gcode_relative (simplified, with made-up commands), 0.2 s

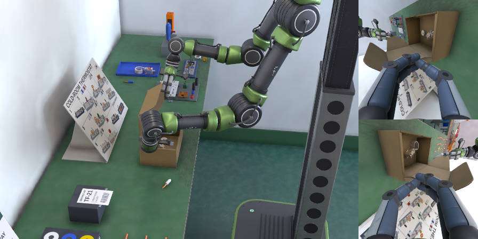R 590 -18 978, 3 87 -50, -18 49 85, 0, tips 0 -4 145, 12 3 146, -12 3 146. L 566 314 978, 15 -85 -50, 11 51 -85, 0, tips 0 2 145, 12 -5 146, -12 -4 146. Base. Camera 170 1815 2068, 16 -82 -54, -98 -19 0

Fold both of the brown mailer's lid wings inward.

T1 G91 G1 X-12.5 Y19.2 Z0.2
T1 M100 (thumb) 0.0 -2.7 0.8
T1 M100 (index) 0.0 1.2 0.6
T1 M100 (middle) 0.0 3.2 0.9
T2 G91 G1 X-9.1 Y-20.5 Z0.2 A0.0 B0.0 C0.0 S0.5
T2 M100 (thumb) 0.0 1.7 0.4
